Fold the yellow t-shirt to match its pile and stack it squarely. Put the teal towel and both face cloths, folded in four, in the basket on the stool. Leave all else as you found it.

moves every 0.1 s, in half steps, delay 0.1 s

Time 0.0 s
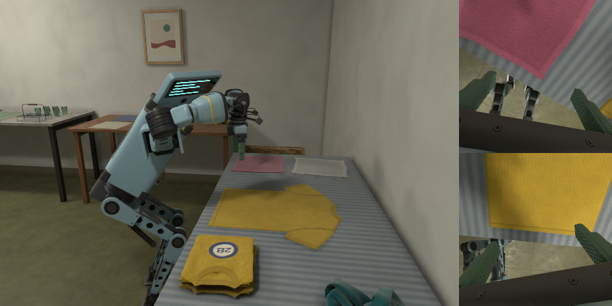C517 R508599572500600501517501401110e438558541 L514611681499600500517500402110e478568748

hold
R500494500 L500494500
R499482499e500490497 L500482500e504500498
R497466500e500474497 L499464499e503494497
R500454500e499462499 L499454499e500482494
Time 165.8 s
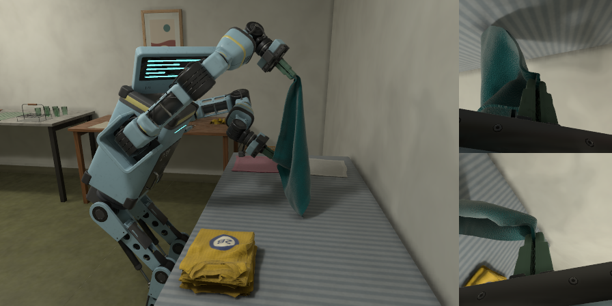C517 R555521545564566461556425465003e472521518 L549605580578556472551467579003e513553670

R492526479506492503500 L504466534521516506500
R492528479506492503500 L504466537519518506500
R492528479504494501500e490512458 L503464538519518506500
R494530480503494503500 L506464541519518506500
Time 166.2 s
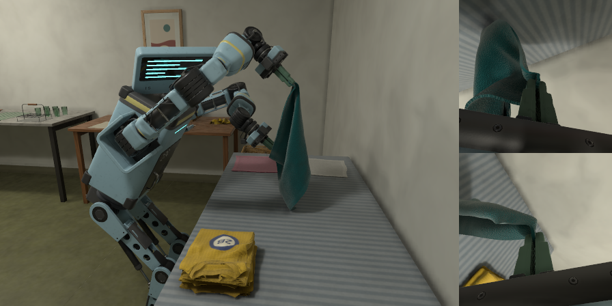C517 R554527541565568467558427465003e471524508 L550597588571564471563459566003e509545679

R494530480504492504500 L508464544519520506500
R495532479506492503500 L510464545520520508500
R495532479504494501500 L513464545520518508500
R497532480504494501500 L513464545520518505500
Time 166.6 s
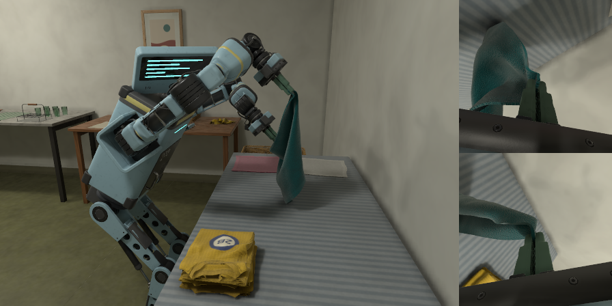C517 R552535536566570473562429466003e469529499 L553588599563573472575454548003e505540689

R499530483504494501500 L513464545520520505500e478480532
R499532483503494500500 L514464543519520506500e480482528
R499532483501494496500 L516464542519518506500e484486520
R499532483501494496500 L517466540520518505500
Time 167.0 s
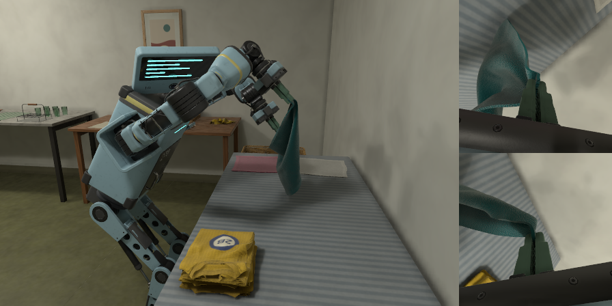C517 R552541532568570477562429468003e467534492 L555581607556578474582452532003e500537695

R501532484503494497500 L517466538520518508500
R501530484503494497500 L518468536519516509500
R501532484501494496500 L520468535520514508500
R500532486500494497500e485516475 L520470535520514508500
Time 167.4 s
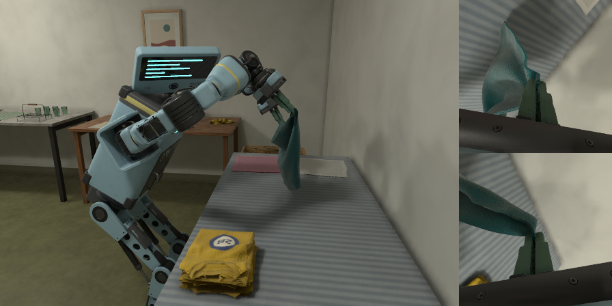C517 R552548529571568481561427469003e465540486 L559574615548585479588454515003e499535696

R501532487500494497500 L519470532519514509500
R502528489501494496500 L521472530517514508500
R502528489503496497500 L522474529517512508500
R501528490501496499500 L521474528517512508500
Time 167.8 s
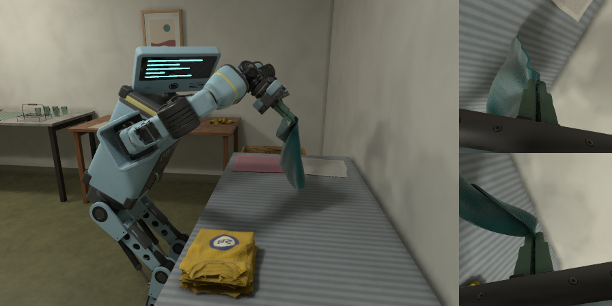C517 R552554526573566485561426471003e462544481 L564568622541590486591459500003e500533693

R501526490500496497500 L521476525516512507500
R501526490500496497500 L521476525514510505500
R500524492501496499500 L521478522513508504500
R501520493501496499500 L518482519511508505500
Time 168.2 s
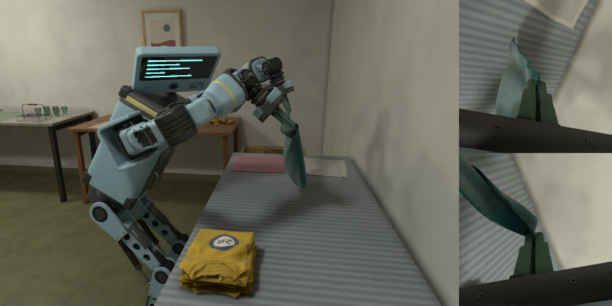C517 R553560524575565487560425472003e461548478 L568563627536593493592464489003e500531689

R501512496 L509490511507506504500
hold
hold
hold
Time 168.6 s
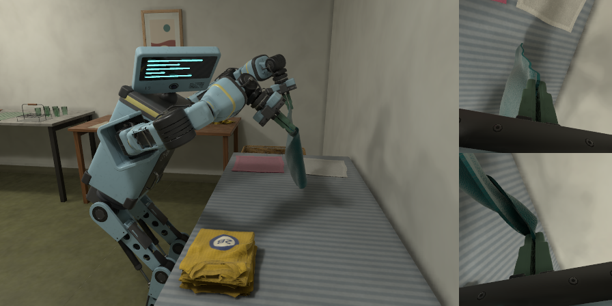C517 R553562524575565488560425473003e460549477 L570562628534594495593466485003e501531687

hold
hold
hold
hold
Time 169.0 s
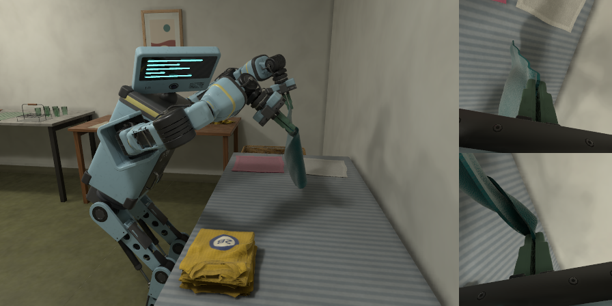C517 R553562524575565488560425473003e460549477 L570562628534594495593466485003e501531687

hold
hold
hold
hold
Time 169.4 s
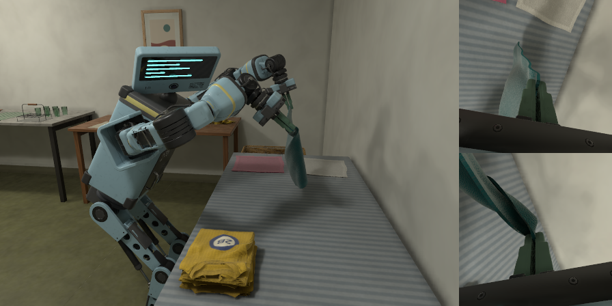C517 R553562524575565488560425473003e460549477 L570562628534594495593466485003e501531687

hold
hold
hold
hold
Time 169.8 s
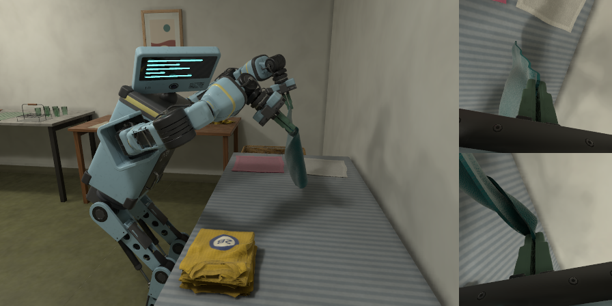C517 R553562524575565488560425473003e460549477 L570562628534594495593466485003e501531687

hold
hold
hold
hold
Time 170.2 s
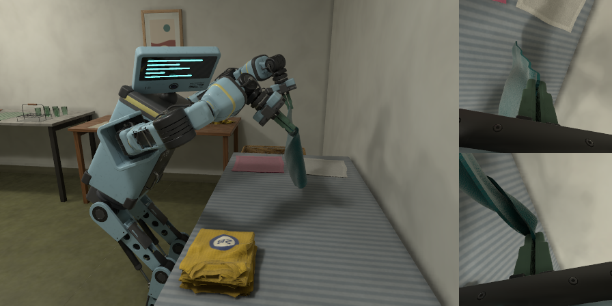C517 R553562524575565488560425473003e460549477 L570562628534594495593466485003e501531687

hold
hold
hold
hold
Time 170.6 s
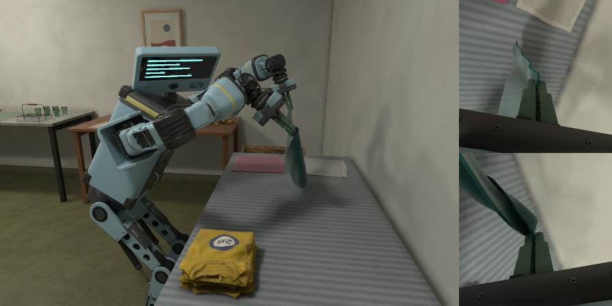C517 R553562524575565488560425473003e460549477 L570562628534594495593466485003e501531687

hold
hold
hold
hold
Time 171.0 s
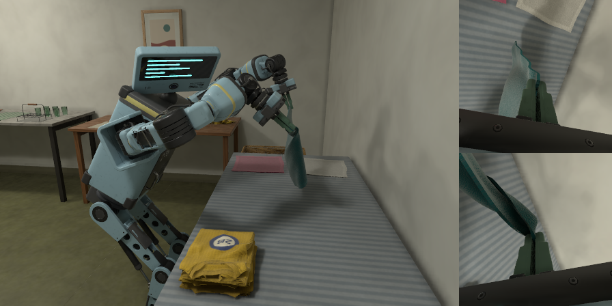C517 R553562524575565488560425473003e460549477 L570562628534594495593466485003e501531687

hold
hold
R500500500511508502500
R500500500523516505500
